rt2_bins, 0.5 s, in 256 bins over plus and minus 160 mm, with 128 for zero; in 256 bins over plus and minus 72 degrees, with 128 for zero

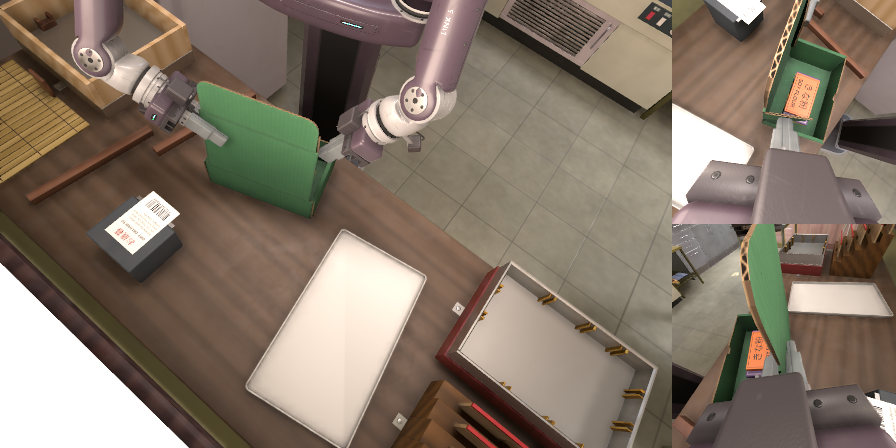R 489 -73 185, 0 88 -48, 99 5 10, 10. L 460 127 204, 8 -55 -83, -99 -15 0, 0. Base. Camera 874 198 795, -43 -2 -90, -32 94 13

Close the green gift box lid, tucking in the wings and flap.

0 101 128 120 127 94 129 255 98 129 111 128 128 128 255 128 128 128
